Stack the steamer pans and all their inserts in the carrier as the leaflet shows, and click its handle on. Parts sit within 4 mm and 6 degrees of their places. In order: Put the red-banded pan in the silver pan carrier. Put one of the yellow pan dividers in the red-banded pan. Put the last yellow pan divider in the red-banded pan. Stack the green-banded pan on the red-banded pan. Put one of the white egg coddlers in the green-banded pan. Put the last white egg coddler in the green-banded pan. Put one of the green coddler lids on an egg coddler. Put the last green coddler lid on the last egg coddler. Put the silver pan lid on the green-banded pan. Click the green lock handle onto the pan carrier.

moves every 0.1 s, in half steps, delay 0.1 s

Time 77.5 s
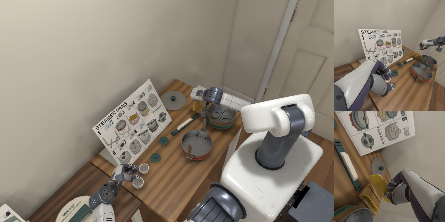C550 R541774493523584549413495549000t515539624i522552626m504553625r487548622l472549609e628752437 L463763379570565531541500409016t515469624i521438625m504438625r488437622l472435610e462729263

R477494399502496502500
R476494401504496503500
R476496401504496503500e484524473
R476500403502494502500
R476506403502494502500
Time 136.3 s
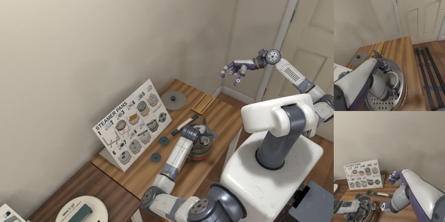C550 R575728487440564452437500578064t515507624i524587625m507586625r490540566l479539560e670723430 L543789435526597495481500402047t515486624i523425625m506424625r490458556l478458551e485754343

L500510500
L502510500
hold
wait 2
Ri499501500m500499500 Lt500485498i500507499m499509498r500499500
Rt500495501i498506501m499488496
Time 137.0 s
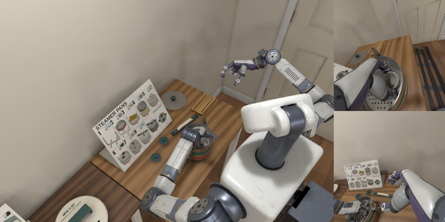C550 R575728487440564452437500578064t515507624i524587625m507586625r490540566l479539560e670723430 L544791435526597495481500402047t515486624i523425625m506424625r490458556l478458551e486755342

Rt500489500i495512500m498470482
Rt500484499i493515499m499464464
Rt500486498i494512498m501474461
Rm501488473
hold
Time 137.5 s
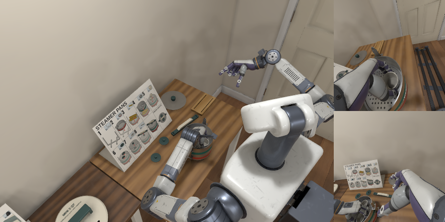C550 R575728487440564452437500578071t515489623i516605624m506544581r490540566l479539560e670723430 L544791435526597495481500402047t515486624i524425625m506424625r490457556l478458551e486755342

Rm500499494
Rm500500496
Rt500511501i499488501 Lt500492499i500504499m500504499
Lt499500500i500501500m500501500
Rt500514500i500487500m500500499 Lt500502500i500498500m500498500
